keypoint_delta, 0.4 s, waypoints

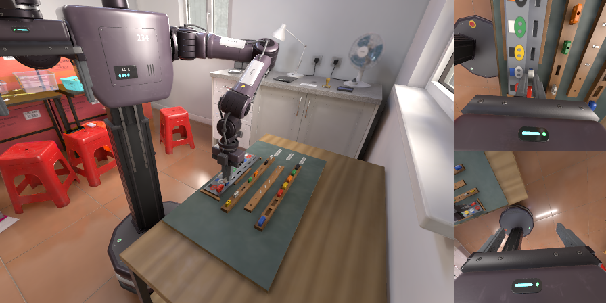R -307 113 353, 0 100 0, -75 0 -66, 110. L 15 473 621, 0 100 0, 83 0 -55, 11. Base. Camera 536, 2 50 86, 100 -3 0

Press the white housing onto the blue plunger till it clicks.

L500510500491501506509501494 B500500500
